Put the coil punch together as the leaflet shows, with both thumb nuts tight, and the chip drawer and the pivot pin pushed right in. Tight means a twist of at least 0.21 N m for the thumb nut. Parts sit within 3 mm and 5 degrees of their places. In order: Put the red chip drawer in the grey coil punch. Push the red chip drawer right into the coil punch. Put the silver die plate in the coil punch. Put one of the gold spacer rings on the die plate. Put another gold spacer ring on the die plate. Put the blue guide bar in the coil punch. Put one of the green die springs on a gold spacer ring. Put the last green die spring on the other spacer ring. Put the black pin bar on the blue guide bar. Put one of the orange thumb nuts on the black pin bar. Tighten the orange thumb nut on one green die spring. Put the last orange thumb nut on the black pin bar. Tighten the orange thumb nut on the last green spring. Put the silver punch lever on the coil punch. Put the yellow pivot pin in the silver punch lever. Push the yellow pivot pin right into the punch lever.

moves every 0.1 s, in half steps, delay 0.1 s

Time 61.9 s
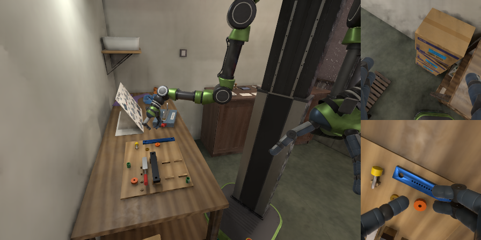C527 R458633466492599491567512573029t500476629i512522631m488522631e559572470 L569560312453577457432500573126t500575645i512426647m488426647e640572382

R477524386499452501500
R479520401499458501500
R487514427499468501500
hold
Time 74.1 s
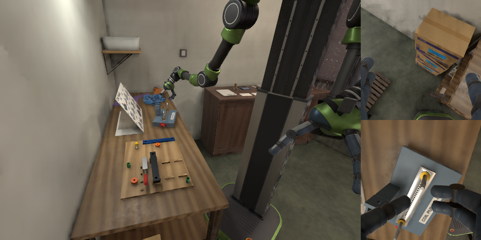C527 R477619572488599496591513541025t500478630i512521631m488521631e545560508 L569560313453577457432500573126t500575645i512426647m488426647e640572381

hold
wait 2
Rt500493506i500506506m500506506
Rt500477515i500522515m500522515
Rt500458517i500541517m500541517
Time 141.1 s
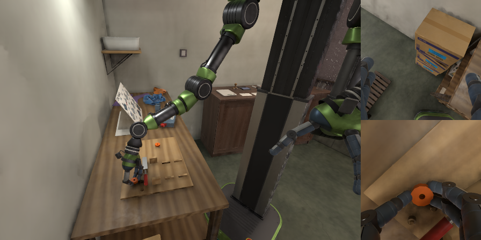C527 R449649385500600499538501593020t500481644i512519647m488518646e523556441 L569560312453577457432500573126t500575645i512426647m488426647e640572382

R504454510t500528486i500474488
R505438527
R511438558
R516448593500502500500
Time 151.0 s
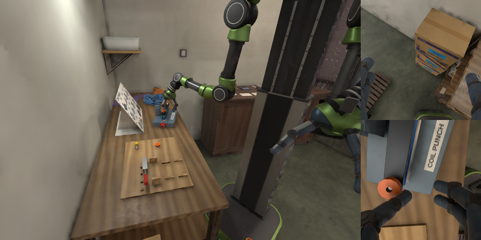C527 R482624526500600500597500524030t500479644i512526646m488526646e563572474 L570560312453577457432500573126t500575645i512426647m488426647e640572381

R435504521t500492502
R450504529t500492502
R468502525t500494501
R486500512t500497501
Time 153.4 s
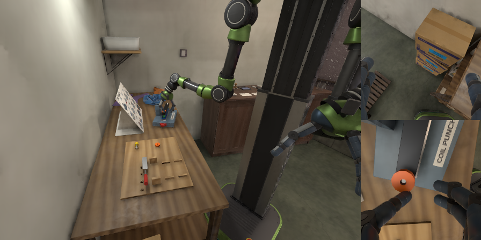C527 R476624526500600500597500525034t500475645i512526646m488526646e559571476 L569561312453577457432500573126t500575645i512426647m488426647e640572381

R490500568t500495501
R526500559t500498500
R552498539
R562498505t500502499
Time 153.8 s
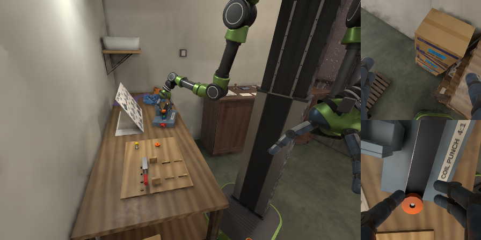C527 R477625536500600500597500524041t500468646i512526646m488526646e556571480 L568560313453577456432500573126t500575645i512426647m488426647e640572382

R559496474t500504499
R540498447t500506499
R516500423t500507499
R482500427t500501500
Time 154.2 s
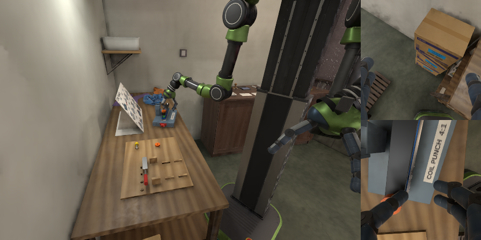C527 R484624532500600500597500523031t500478644i512526646m488526646e562572475 L569560313453577456432500574126t500575645i512426647m488426647e640572382

R451500450t500496501
R436502491t500494501
R437502525t500493501
R460502553t500493502
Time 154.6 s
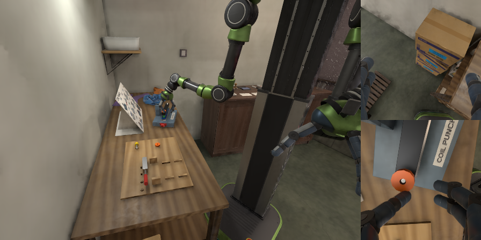C527 R476624526500600500597500524034t500475645i512526646m488526646e559571476 L569561312453577457432500573126t500575645i512426647m488426647e640572381

R488500567t500495501
R526498559
R553498537
R564496503t500502500
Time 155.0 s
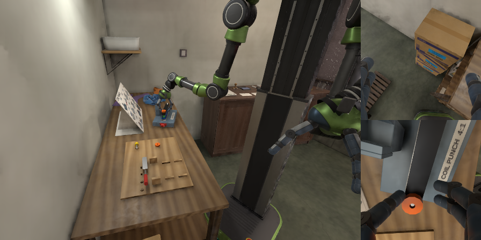C527 R477625536500600500597500524041t500468646i512526646m488526646e556571480 L568560313453577456432500573126t500575645i512426647m488426647e640572382

R560498472t500503500
R539500446t500506499
R514502425t500508499
R485502421t500506499
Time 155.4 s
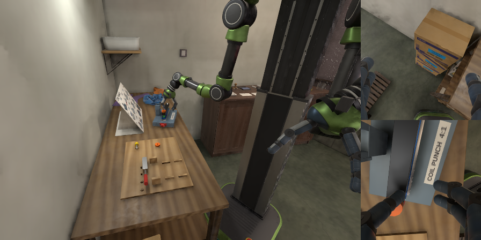C527 R483624533500600501598500522031t500478644i512526646m488526646e562572475 L568560314453577456432501574126t500575645i512426647m488426647e640572382

R454502441
R435502484t500493502
R432504518499492499500t500493502
R450504529499456499500t500493501
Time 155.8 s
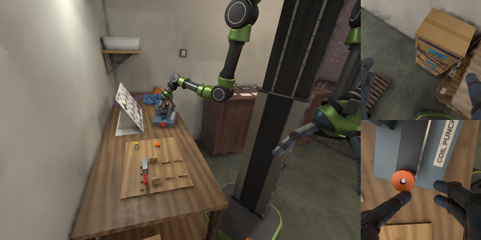C527 R477625525501600500597499525030t500479644i512526646m488526646e559571476 L569561311453577457432500573126t500575645i512426647m488426647e640572381

R469500529499414501500t500491502
R489500514499380501500
R497496503499370501500t500499500
R500494497497400503500t500502499
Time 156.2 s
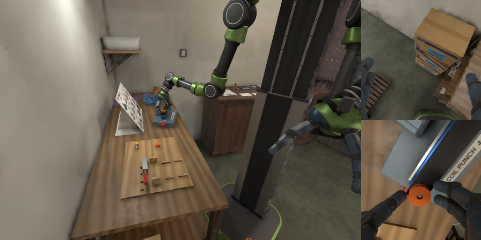C527 R472625530501600501572499570039t500470646i512526646m488526646e550569485 L569560313453577456432500573126t500575645i512426647m488426647e640572382

hold
hold
hold
hold
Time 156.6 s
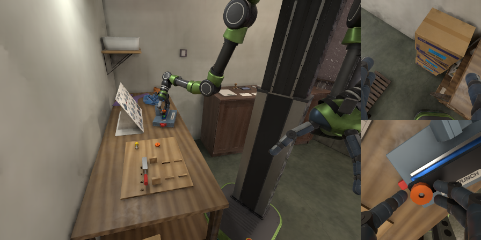C527 R472625529500600499552500585037t500472645i512526646m488526646e546568488 L569560312453577457432500573126t500575645i512426647m488426647e640572381

hold
Rt500503500i500496500m500497500
Rt500504500i500495500m500496500
Rt500504500
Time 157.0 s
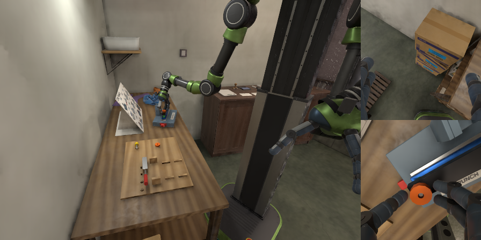C527 R472625529500600499552501586032t500474645i512524646m488524646e546568488 L569560313453577457432500573126t500575645i512426647m488426647e640572381

Rt500504500i500495500m500496500
Rt500504500i500495500m500496500
Rt500504500
Rt500499500i500499500m500496500
Rt500505498i500496498m500497499
Rt500518493i500486495m500488496
Rt500528487i500478491m500480492
R503498500501506501500
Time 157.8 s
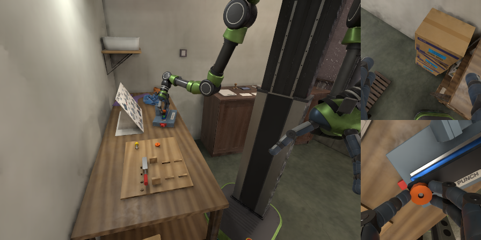C527 R472625529500600499552501585022t500480644i512518646m488518646e546568488 L569560312453577457432500573126t500575645i512426647m488426647e640572381

R504496501501538501500
R504496501500578500500
R504496501500610500500t500526488i500478491m500480492
R504496501500626500500t500529486i500476490m500478491
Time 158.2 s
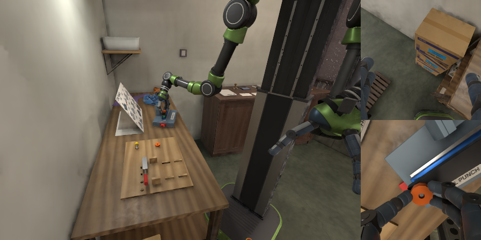C527 R472625529500600500570500572020t500480644i512518646m488518646e550569484 L569560312453577457432500573126t500575645i512426647m488426647e640572382

R504496501500634500500
R503496500500630503500t500529485i500477490
R503496500500596503500
R504496499501558504500
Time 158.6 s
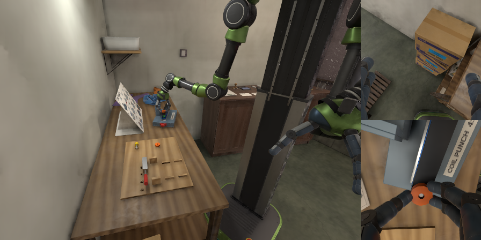C527 R472625530501600499599499512020t500480644i512517646m488517646e557571478 L568560312453577457432500573126t500575645i512426647m488426647e640572382

hold
hold
hold
hold
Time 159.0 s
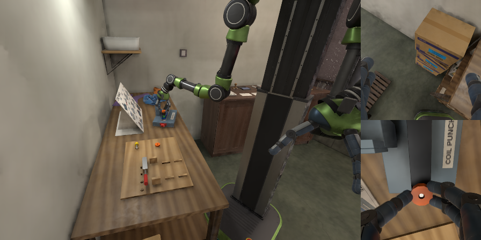C527 R472625530500600500600500496020t500480644i512517646m488518646e558571476 L569560313453577457432500573126t500575645i512426647m488426647e640572382

R504496499500542500500
R504496499500574500500
R504496499500574500500
hold
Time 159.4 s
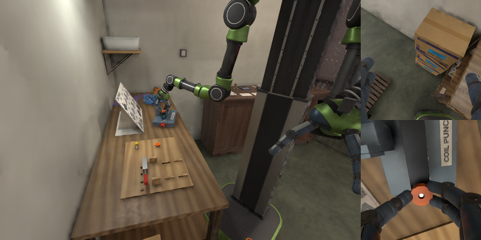C527 R472625530501600500597499475020t500480644i512517646m488518646e559572475 L568560313453577457432500573126t500575645i512426647m488426647e640572381

R503496497500524503500
hold
hold
Rm500477489
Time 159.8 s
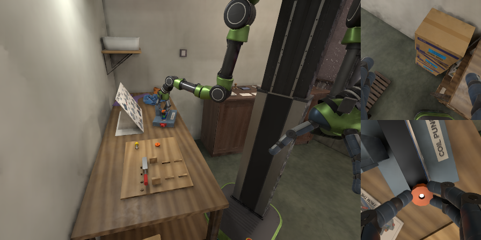C527 R472625530500600500593500462020t500480644i512517646m488518646e560572474 L569560313453577457432500573126t500575645i512426647m488426647e640572381

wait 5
Rt500523489i500482492m500481492
Rt500509497i500493498m500492498
Rt500499500i500501500m500501500
Rt500498500i500502500m500502500
R503498497t500498500i500503500m500503500
R503498497t500497500i500504500m500503500
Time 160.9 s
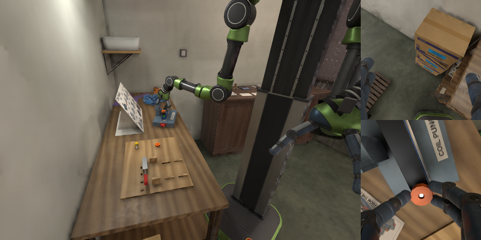C527 R472625530500600500592500461026t500477645i512520646m488521646e560572474 L569560313453577457432500573126t500575645i512426647m488426647e640572381

Rt500492500i500510500m500508500
Rt500491500i500510500
Rt500495501i500507500m500506500
hold
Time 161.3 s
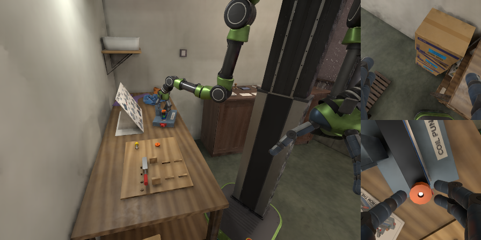C527 R472625529500600500592500461042t500469645i512529646m488528646e560572474 L569560312453577457432500573126t500575645i512426647m488426647e640572381

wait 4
R503496500
R503474500
R503450497500498500500
R501446473500490500500
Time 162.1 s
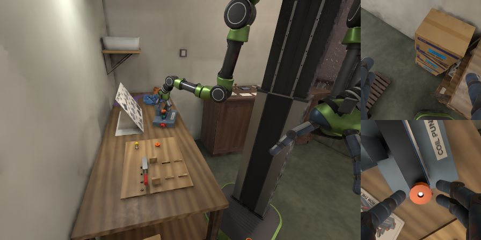C527 R472623529500600500592500461043t500469646i512530646m488529646e560572474 L569560312453577457432500573126t500575645i512426647m488426647e640572381

R498458442500478500500
R496486410499466499500
R494506388500456500500
R495520378500452500500
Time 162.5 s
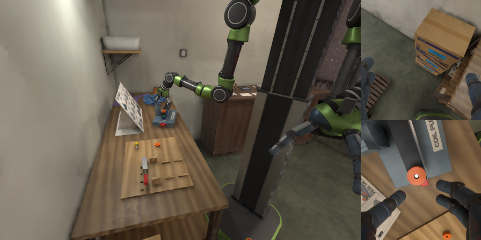C527 R472618520500600500596500472043t500469646i512530646m488529646e563572471 L569560312453577457432500573126t500575645i512426647m488426647e640572381

R495528373500450500500
R495530373499450501500
R496532371497450500500
R495532373497450500500
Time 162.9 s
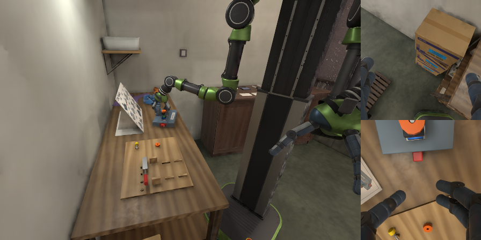C527 R470622501500600501600500498043t500469646i512530646m488529646e569572468 L569560312453577457432500573126t500575645i512426647m488426647e640572381

R495532370497450500500
R494532371499450501500
R495532373499450501500
R494530374499452501500
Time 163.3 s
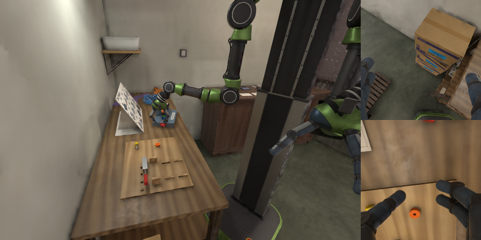C527 R469627480500600501597500525043t500469646i512530646m488529646e571572468 L569560312453577457432500573126t500575645i512426647m488426647e640572382

R495528378499454501500
R497526391497458500500
R497522411497466500500
R499514441497476500500
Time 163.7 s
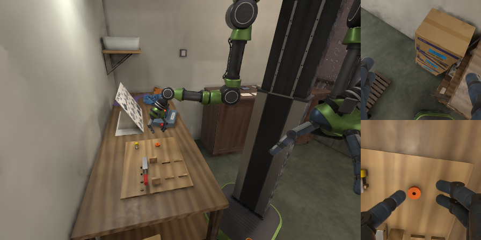C527 R468632462500600501588500548043t500469646i512530646m488529646e570572469 L569560312453577457432500573126t500575645i512426647m488426647e640572382

hold
hold
hold
hold
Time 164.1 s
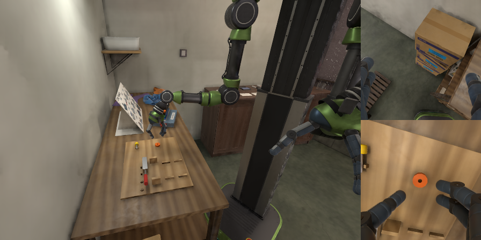C527 R468633456500600500584500555043t500469646i512530646m488529646e569572469 L569560312453577457432500573126t500575645i512426647m488426647e640572382

hold
R499526499
R499552499501500501500
R500568497
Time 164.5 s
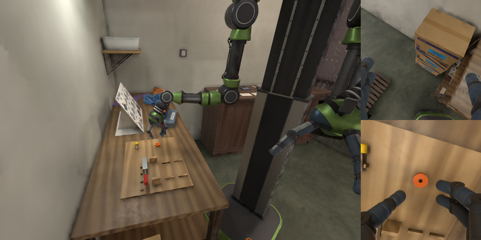C527 R468636456500600500584500555043t500469646i512530646m488529646e568572469 L569560312453577457432500573126t500575645i512426647m488426647e640572382

R500568497
R501562499
R501552501
R501536501
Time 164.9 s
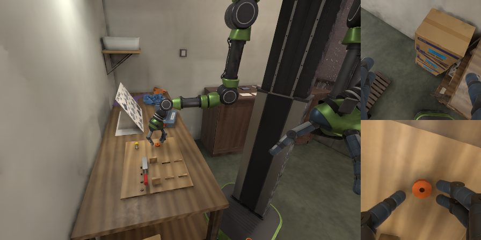C527 R467646456500600500584500555043t500469646i512530646m488529646e567572468 L569560312453577457432500573126t500575645i512426647m488426647e640572382

hold
hold
hold
hold
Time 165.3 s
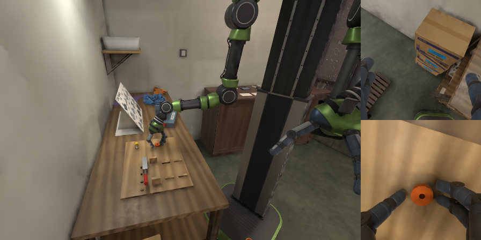C527 R467649456500600500584500555043t500470646i512530646m488529646e566572468 L569560312453577457432500573126t500575645i512426647m488426647e640572382

Rt500504500i500496500m500497500
Rt500505500i500495500m500496500
Rt500505500
Rt500505500i500495500m500496500
Rt500505500i500495500m500496500
Rt500505500m500496500
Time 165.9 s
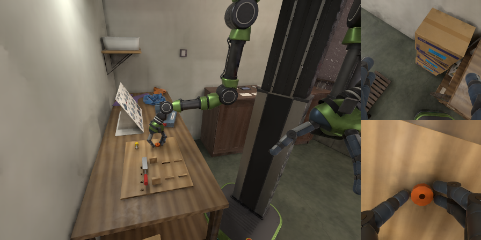C527 R467649456500600500584500555031t500476646i512524646m488524646e566572468 L569560312453577457432500573126t500575645i512426647m488426647e640572382

Rt500505500i500495500m500496500
Rt500505500i500495500m500496500
Rt500501500i500499500m500501500
Rt500512495i500491497m500492498
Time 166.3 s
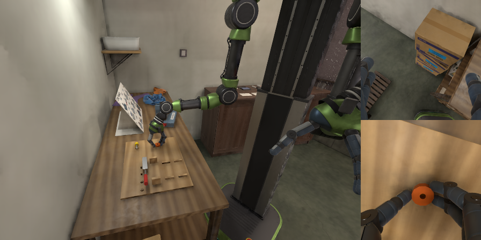C527 R467649456500600500584500555025t500479646i512521647m488522646e566572468 L569560312453577457432500573126t500575645i512426647m488426647e640572382

Rt500524489i500482493m500483494
Rt500531483i500475489m500475490
R501496501i500475489
R501482501t500528485i500474489m500474489
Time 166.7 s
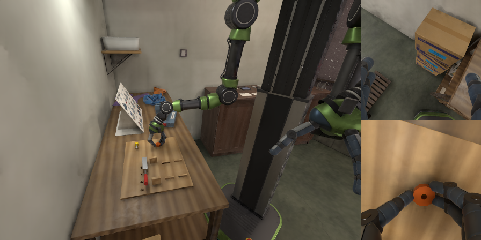C527 R467649456500600500584500555021t500483644i512520646m488522646e566572468 L569560312453577457432500573126t500575645i512426647m488426647e640572382

R503462503t500525487i500477490m500475490
R503440511t500519492i500483494m500480493
R505424527500498500500t500518493i500484494
R507418556500494500500
